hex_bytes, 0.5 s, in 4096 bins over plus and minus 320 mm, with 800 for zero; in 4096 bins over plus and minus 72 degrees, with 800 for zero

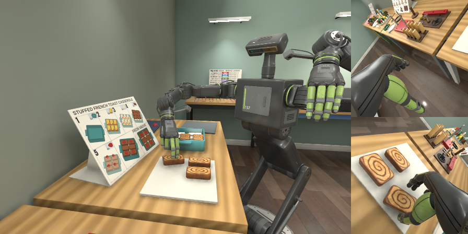R -11 329 749, 0 100 1, 18 1 -98, 67, tips 15 6 124, 24 87 125, 6 88 125, -10 40 66, -22 39 59. L 392 107 522, -1 100 0, 57 1 82, 96, tips 15 12 123, 21 -106 124, 4 -106 125, -13 -107 122, -28 -104 102. Base. Camera 1247, 0 23 97, 100 0 0

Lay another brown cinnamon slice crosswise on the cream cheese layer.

80580A8A97FC80D7F64E78008008008008008008008008008008008008008008008007FE801800800800000800800800800800800800800800800800800800800800800800800
